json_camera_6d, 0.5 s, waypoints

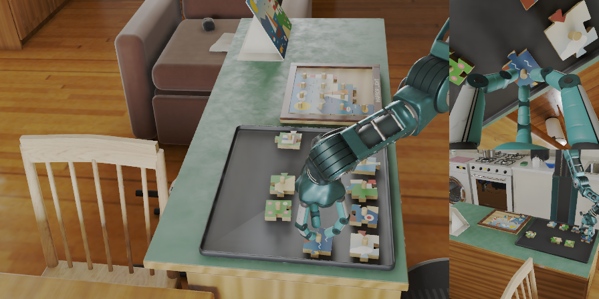R 194 163 1194, 7 82 57, 14 56 -82, 22, tips 0 -19 152, 17 10 152, -17 10 152. Base. Camera 879, -7 -82 -57
{"arm": {"position": [0.194, 0.163, 1.194], "rotation": [0.987, -0.144, 0.076, 0.145, 0.558, -0.817], "gripper": 0.022, "thumb": [0.000, -0.019, 0.152], "index": [0.017, 0.010, 0.152], "middle": [-0.017, 0.010, 0.152]}, "base": [0.000, 0.000, 0.000]}

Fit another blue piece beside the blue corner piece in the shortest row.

{"arm": {"position": [0.195, 0.176, 1.204], "rotation": [0.987, -0.143, 0.077, 0.144, 0.558, -0.817], "gripper": 0.013, "thumb": [0.000, -0.015, 0.152], "index": [0.014, 0.008, 0.152], "middle": [-0.013, 0.007, 0.152]}, "base": [0.000, 0.000, 0.000]}
